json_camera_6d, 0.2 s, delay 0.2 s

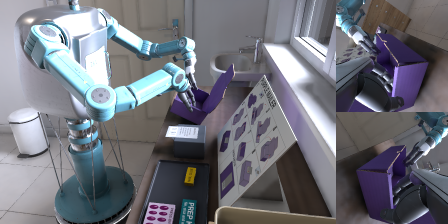R 97 -21 1107, 39 83 40, 16 -49 85, 19, tips 15 28 124, 20 62 125, 4 63 125. L 133 -126 1306, 37 86 35, 18 -44 88, 19, tips 15 -28 124, 21 -60 124, 4 -65 125. Base. Camera 586, -4 -89 -46
{"right": {"position": [0.097, -0.021, 1.107], "rotation": [-0.908, 0.265, 0.325, 0.162, -0.494, 0.854], "gripper": 0.019, "thumb": [0.015, 0.028, 0.124], "index": [0.020, 0.062, 0.125], "middle": [0.004, 0.063, 0.125]}, "left": {"position": [0.133, -0.126, 1.306], "rotation": [-0.911, 0.261, 0.320, 0.184, -0.437, 0.881], "gripper": 0.019, "thumb": [0.015, -0.028, 0.124], "index": [0.021, -0.060, 0.124], "middle": [0.004, -0.065, 0.125]}, "base": [0.000, 0.000, 0.000]}

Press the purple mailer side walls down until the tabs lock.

{"right": {"position": [0.088, -0.020, 1.097], "rotation": [-0.943, 0.166, 0.288, 0.176, -0.488, 0.855], "gripper": 0.020, "thumb": [0.015, 0.028, 0.124], "index": [0.021, 0.063, 0.124], "middle": [0.004, 0.065, 0.125]}, "left": {"position": [0.134, -0.134, 1.314], "rotation": [-0.943, 0.165, 0.290, 0.198, -0.425, 0.883], "gripper": 0.021, "thumb": [0.015, -0.028, 0.124], "index": [0.021, -0.062, 0.124], "middle": [0.004, -0.066, 0.126]}, "base": [0.000, 0.000, 0.000]}
